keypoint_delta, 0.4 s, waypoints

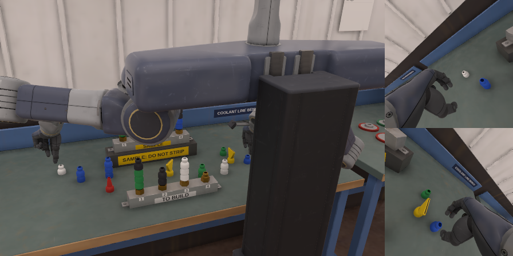R 249 637 1267, 10 99 9, -10 -8 99, 38, tips 15 20 124, 24 74 126, 6 74 125, -10 40 66, -22 39 59. L -463 564 1032, -7 100 0, 59 4 -81, 38, tips 14 -21 124, 24 -73 125, 6 -74 125, -10 -41 66, -21 -39 60. Base. Camera 1555, 1 40 92, 100 -2 0

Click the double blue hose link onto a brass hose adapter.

R500501500499499505500500496t500500500i500500500m500501500r500500500l500500500 L566538567480501498490495515t500500500i500500500m500500500l500500500 B500500500
